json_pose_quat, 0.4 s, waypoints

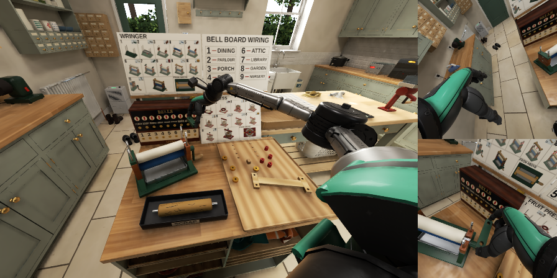R 611 -255 266, 1 34 -94, 100 -3 0, 50, tips 15 3 125, 15 92 126, 6 45 63, -10 42 56, -22 41 51. L 420 338 505, 0 0 -100, -100 0 0, 96, tips 15 12 123, 21 -106 124, 4 -106 125, -13 -107 122, -28 -104 102. Base. Head -29 35. Camera 90 -43 573, 70 -40 -59, -49 -87 1
{"right": {"position": [0.611, -0.255, 0.266], "rotation": [0.122, -0.706, -0.687, -0.123], "gripper": 0.050, "thumb": [0.015, 0.003, 0.125], "index": [0.015, 0.092, 0.126], "middle": [0.006, 0.045, 0.063], "ring": [-0.010, 0.042, 0.056], "little": [-0.022, 0.041, 0.051]}, "left": {"position": [0.420, 0.338, 0.505], "rotation": [0.001, 0.707, -0.707, -0.001], "gripper": 0.096, "thumb": [0.015, 0.012, 0.123], "index": [0.021, -0.106, 0.124], "middle": [0.004, -0.106, 0.125], "ring": [-0.013, -0.107, 0.122], "little": [-0.028, -0.104, 0.102]}, "base": [0.000, 0.000, 0.000], "head": [-0.512, 0.609]}

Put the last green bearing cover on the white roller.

{"right": {"position": [0.610, -0.211, 0.257], "rotation": [0.147, -0.689, -0.702, -0.098], "gripper": 0.035, "thumb": [0.016, 0.026, 0.124], "index": [0.016, 0.070, 0.125], "middle": [0.006, 0.044, 0.064], "ring": [-0.010, 0.043, 0.056], "little": [-0.021, 0.041, 0.051]}, "left": {"position": [0.419, 0.338, 0.505]}}
